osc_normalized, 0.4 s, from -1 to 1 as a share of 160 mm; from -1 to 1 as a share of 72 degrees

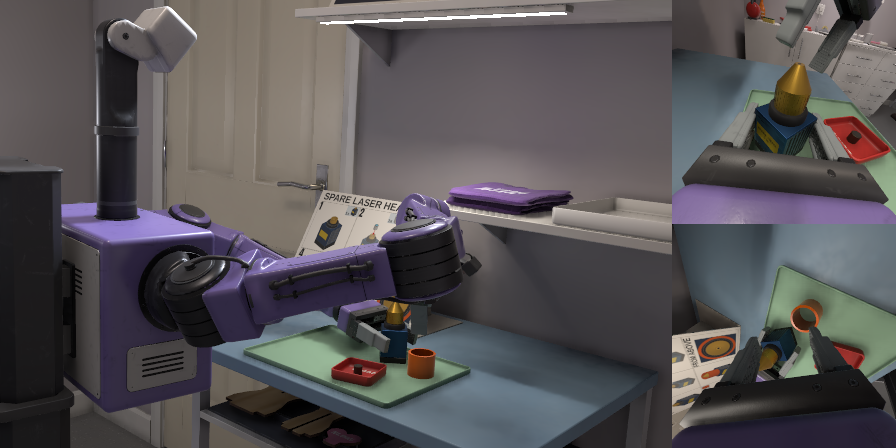R 558 -176 118, 34 27 -90, -70 -56 -43, 68. L 570 -105 46, 6 -98 -20, -100 -6 0, 70. Base. Camera -434 -1113 499, 63 76 -16, 77 -63 5

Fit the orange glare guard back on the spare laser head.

[-0.004, -0.026, -0.109, -0.185, -0.222, 0.502, -0.44, 0.000, 0.000, 0.000, 0.000, 0.000, 0.000, -0.28, 0.000, 0.000, 0.000]
